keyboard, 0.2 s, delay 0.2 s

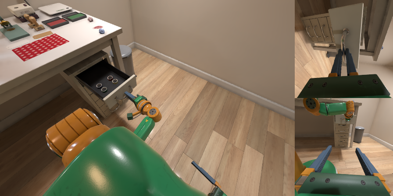R 176 545 -15, -66 14 74, 75 4 66, 80. L -116 478 350, -64 31 70, -24 -95 20, 11. Camera 1027, 0 83 56, 100 0 0

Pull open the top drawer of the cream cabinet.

L> f2 x11
